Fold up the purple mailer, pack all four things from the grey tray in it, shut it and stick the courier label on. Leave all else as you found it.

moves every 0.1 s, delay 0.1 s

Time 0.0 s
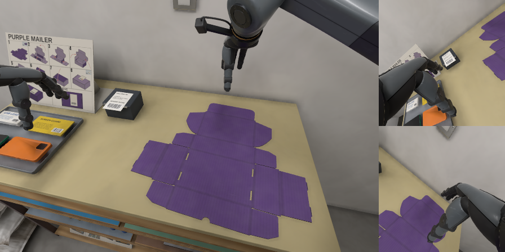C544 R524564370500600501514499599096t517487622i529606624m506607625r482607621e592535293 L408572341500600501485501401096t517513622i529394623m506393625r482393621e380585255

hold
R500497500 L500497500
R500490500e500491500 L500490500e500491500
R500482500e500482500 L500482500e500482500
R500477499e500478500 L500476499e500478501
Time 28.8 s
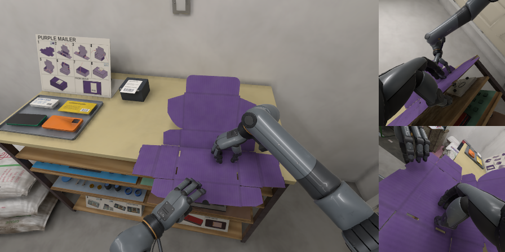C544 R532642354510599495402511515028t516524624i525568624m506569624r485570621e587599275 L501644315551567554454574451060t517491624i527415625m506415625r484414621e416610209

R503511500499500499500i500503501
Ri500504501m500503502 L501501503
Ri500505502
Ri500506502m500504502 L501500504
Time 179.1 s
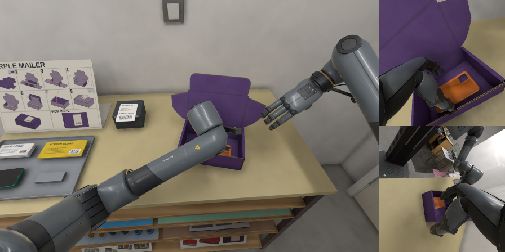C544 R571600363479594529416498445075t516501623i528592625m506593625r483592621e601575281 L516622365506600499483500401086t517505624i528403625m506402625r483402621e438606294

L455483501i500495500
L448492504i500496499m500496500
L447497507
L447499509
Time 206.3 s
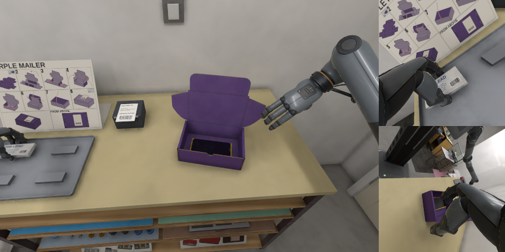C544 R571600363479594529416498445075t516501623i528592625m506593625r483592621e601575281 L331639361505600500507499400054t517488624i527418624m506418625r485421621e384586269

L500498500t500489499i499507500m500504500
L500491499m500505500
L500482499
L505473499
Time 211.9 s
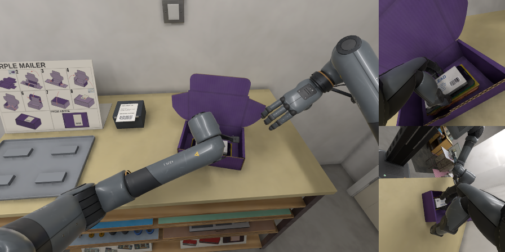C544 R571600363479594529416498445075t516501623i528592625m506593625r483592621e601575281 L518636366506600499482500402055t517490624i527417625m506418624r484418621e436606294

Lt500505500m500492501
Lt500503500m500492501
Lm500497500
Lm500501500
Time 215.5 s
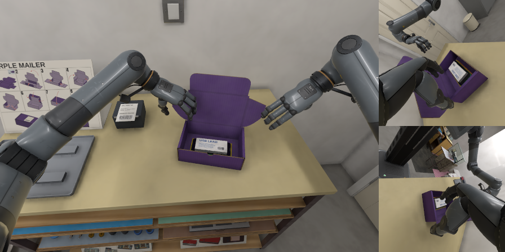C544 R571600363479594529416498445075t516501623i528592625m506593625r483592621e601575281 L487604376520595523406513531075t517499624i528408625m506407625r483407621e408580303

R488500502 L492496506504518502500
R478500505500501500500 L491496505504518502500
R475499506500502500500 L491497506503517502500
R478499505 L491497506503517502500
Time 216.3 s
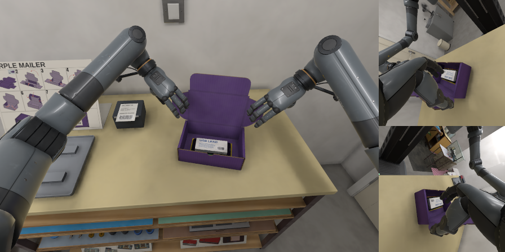C544 R560600366480594529415498447075t516501623i528592625m506593625r483592621e597576284 L480601380528594521433504575075t517499624i528408625m506407625r483407621e419572312

L497499501501504501500
hold
hold
hold
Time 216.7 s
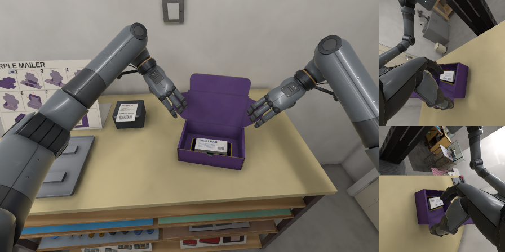C544 R560600366480594529415498447075t516501623i528592625m506593625r483592621e598576284 L479601381529594520438502578075t517499624i528408625m506407625r483407621e421570313

R500500508 L504500508501500500500
R499501518 L507500517
R498501525501500500500 L509500523
R496501526 L511500524501500500500
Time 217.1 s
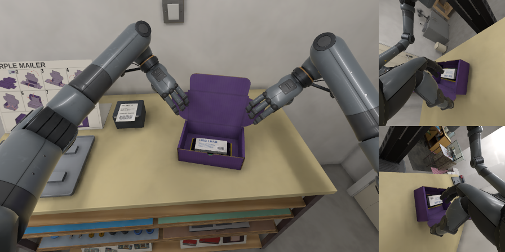C544 R560600373479593529416498447075t516501623i528592625m506593625r483592621e593573289 L482601387529593521438502578075t517499624i528408625m506407625r483407621e428566317

R490501520 L516500516
R484500513501500499500 L520499507
R482498508 L519499501
R484499504501501500500t500503500i500497500m500497500r500497500 L516499499501499500500t500498500i500503500m500503500r500502500
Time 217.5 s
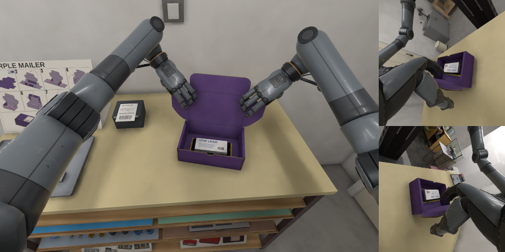C544 R555601379480593530416499446075t516501623i528592625m506593625r483592621e586569294 L488601392529593521438501578075t517499624i528408625m506407625r483407621e438562319

R490500499501504501500t501506501m500499500 L509500496501496499500t500497500m500501499r500504500
R496500494501508502500t501513501i499493501m500497500 L503500494500493497500t501485501i499509501m500504500e477514493
R498498492501509503500t500503500i500498500m500499500 L500499492500491496500t500499500i500501500m500501500e472514492
R497498492502509504500i500498500m500497500r500497500 L499499491501490497500t500491500i500506500m500504500r500504500e474517491
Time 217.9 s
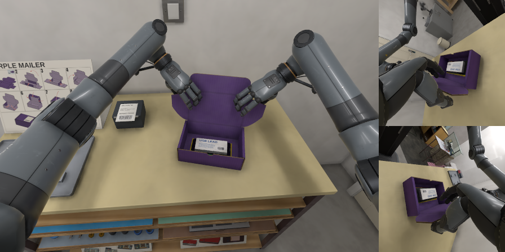C544 R551600378481592533411497455062t517510624i527587625m506590625r484589621e589574291 L492601390530592525431503572062t517491624i527414625m506411625r484410621e432567317

R498500493502511503500t500499500i500501500m500499500r501494500 L498500493501489497500t501483498i499511499m500507499r500502500e475516489
R500501494502512502500t501507500i500497500m500498500 L498500494501488497500t502470496i499518499m500510499r500504500
R500501494502512501500t502519499i499491500m500496500r500497500 L499500494501488497500t502474495m500508499
R499501493502511501500t503531495i499483499m500492499r500495500e513511483 L500501494501489498500t501487497i500506499m500503500r500504500
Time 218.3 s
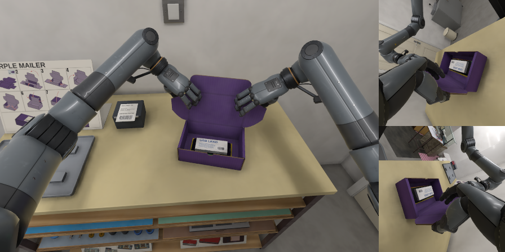C544 R551600375484591539404496471057t516512624i527584625m506588625r484585621e595581284 L491601387528591531420504559032t517473622i526429624m506420624r484410621e422573312

R498501494502511502500t503531494i499484499m500491499 L500501494501489498500t501498499i500498500r500505500
R497501494501511502500t503529491i499482496m500487498r500495500 L501500494501488498500t500507501i501494501m500501501r501509500
R496500495501512502500t501517495m500487499 L502500494501488498500t500513502i501492501r501509500
R494499495501512502500t501507498i500494499 L501500494501487497500t500508502i500497501m500504501r501510500
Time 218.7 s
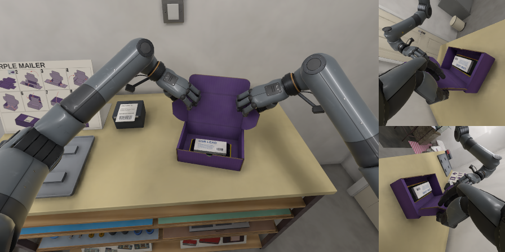C544 R550601373489589543401494488011t518540618i525562622m506573623r484583621e599585277 L491601385524589537411505545040t516480623i526425625m506421624r484415621e415578308

R495500495502513502500t500497501i500502501m500497500r500496500 L501501494500486497500t501504501r501511499
R495500495502513502500t500488504i501508503m500501501r501494500 L501502494500486497500t502500500i500503500m500502500r500503499
R495501494501513502500t499482504i501510502m500503501r501493500 L502502494501487497500t502497500i500501500r500505499
R495503495501513502500t500487504i500506502m500500502r501493500 L503503494501487498500t503484498i499508499m500503499r501508500
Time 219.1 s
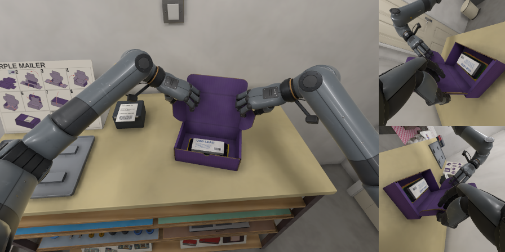C544 R548601371495588547401491507024t516529622i525568624m506571624r485577621e601590271 L492601382520588543404509527044t515485624i526425625m506424625r485421621e409582303

R495503495502513502500t501492502m500499501r501493500 L504503494501487497500t504471493i499514497m500507498
R494503495503513503500t501499500i500498500r500497500 L504503493501486496500t505464489i499518495m500510498
R494503495503513503500t501508499r501494500 L504502493501486496500m500507498
R495503495502511503500t502521495i499491498m500496498r501494500 L504501493501488496500t503479492i499511497m500509498r500505500
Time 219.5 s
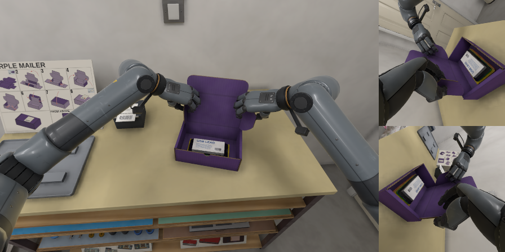C544 R546602369502586550405486527032t516522624i526569624m506570625r485570621e601595265 L493603380515587547401514507003t518457618i525441621m506433622r485430621e405585297

R497503495500506501500t504532490i499486496m500492497 L503502494501494499500i499509498m500508499r501508500
R497503496499500498500t505533487i499484495m500491497 L502502495500500502500i499511497m500507499r501508500
R497502497498498497500t503523490r500495498 L502503495498503504500t503485494i499513496m500506500r501507500
R498502497497497497500t502516493i499490497m500494499r500494498 L502504496498503504500t503483493i499514495m500505500r500505500
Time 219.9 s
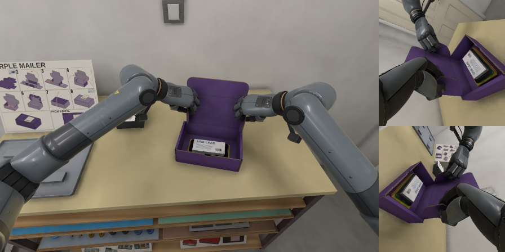C544 R545603367504587550406487531000t518545618i525558622m506563622r486566621e601597264 L494603378513587548401514502000t518456618i525442622m506441621r486437621e405587296

R498503496497497497500i499489496 L502505495498503504500t503482492i499515495r500504500
R498503496497497497500t502517493i499488496m500494499r500498500 L502506495498504505500t503481491i499517494m500505499r500504500
R498504497497497497500t502519491i499486495m500494499 L502506496498504505500t503480490
R498504498498498498500 L503506497498503504500t503479490i499518493r500503500
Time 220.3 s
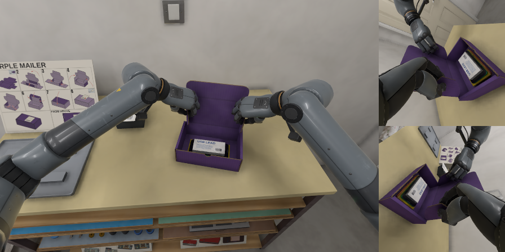C544 R544604365507589546404493526000t518545619i525558623m506560622r486562620e602595266 L494604376509588546400507506000t518457619i524442624m506444622r487443621e405585298

R499503499498499499500t503520490i499484494m500494499r500497499 L502506498
L502505499
Ri499483493m500494498
Rt503522489m500494498r500499500
R500503501500500499500 L502505500500501501500
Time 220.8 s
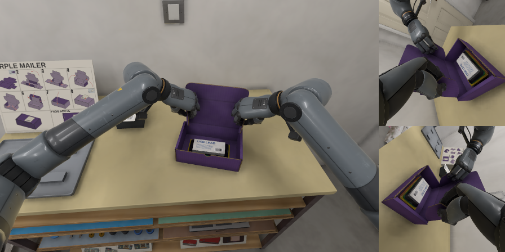C544 R543605365507589545403495526000t518544620i524558623m506559623r486560619e602594266 L494604375509589545400506507000t518457620i524442624m506445622r487445621e405585298

R499504499503501499500 L500507498502501500500
R497506497506502500500 L498509495505501499500
R495508495508503500500 L496511493508500498500t503478489i499518492m500502500
R495509495509503499500 L495512492509500498500
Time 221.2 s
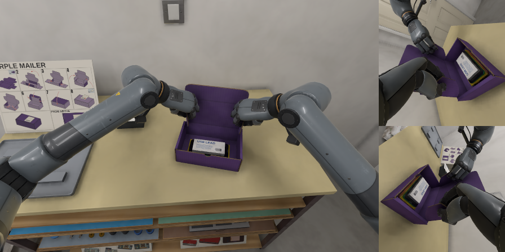C544 R543605364508587549404494527000t518545620i525558623m506559623r486560620e602596264 L493605374510586550401507508000t518457620i524442624m506444622r487445621e403586296

R496510494510502499500r500498500 L496513493509500498500
R497510494511501498500 L498513494509500498500
R497511494511500498500 L498514494510500499500r500505498
R498511494510499498500 L498514495510500499500
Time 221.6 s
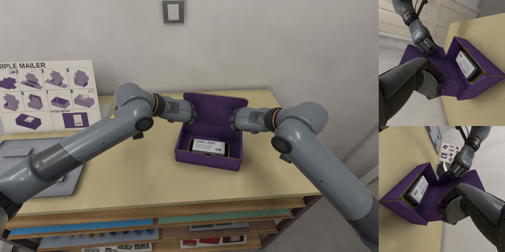C544 R541608361511578562405491529000t518545620i525558623m506558623r486559620e602602255 L492608371513577562401510508000t517456620i524442624m506443623r487444621e398591287

R499511495510499497500r500498500 L498514495510501499500
R499511495510499497500 L498514496510501500500t504478489i499518491m500504498r500503499
R498511495510499497500 L498514497510501500500
R499511495510499496500 L498514497510501500500
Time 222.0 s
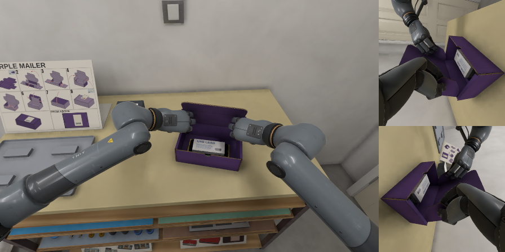C544 R541611358513566574404490526000t518545620i525558623m506558623r486558620e601606246 L491612368515566574401511510000t517456620i524443624m506443623r487445621e396596278

R500511496510499495500 L498514497510502501500
R500511496509498495500 L497514498510502503500
R500511497508497494500 L497514499510502503500r500501499
R501510497508497494500 L497514499510502503500
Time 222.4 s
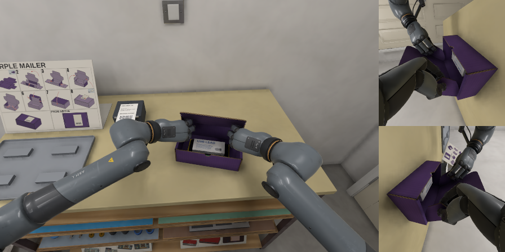C544 R541616356515552584403493522000t518545620i525558623m506558623r486557620e599609236 L490616365516552584401507515000t517456620i524443624m506443623r487445621e395600269

R501509498507498495500i499482492r500498500 L497513500508502503500
R500507498506499496500t502517492i499486494m500497499 L498510500506502502500r500503499
R500504499503499497500t500506498i500495499m500499500r500499500 L499508501
Rt500499500i500501500m500501500r500501500
